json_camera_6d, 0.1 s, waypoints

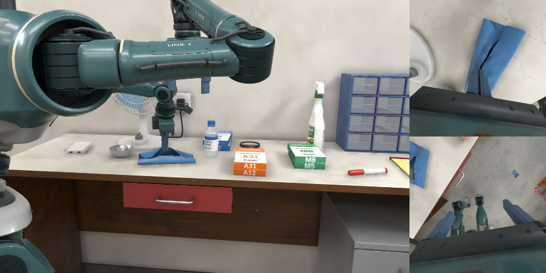R -42 -125 900, 0 98 22, 72 15 -67, 110. L -142 35 1265, -7 87 48, 23 48 -84, 2. Base. Camera 469, 1 -98 -22
{"right": {"position": [-0.042, -0.125, 0.900], "rotation": [0.690, -0.155, 0.707, 0.724, 0.154, -0.673], "gripper": 0.110}, "left": {"position": [-0.142, 0.035, 1.265], "rotation": [0.971, -0.047, 0.234, 0.227, 0.484, -0.845], "gripper": 0.002}, "base": [0.000, 0.000, 0.000]}

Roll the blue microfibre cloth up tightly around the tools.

{"right": {"position": [-0.042, -0.125, 0.900], "rotation": [0.690, -0.154, 0.707, 0.724, 0.154, -0.673], "gripper": 0.110}, "left": {"position": [-0.128, 0.034, 1.266], "rotation": [0.912, -0.081, 0.402, 0.393, 0.451, -0.801], "gripper": 0.003}, "base": [0.000, 0.000, 0.000]}
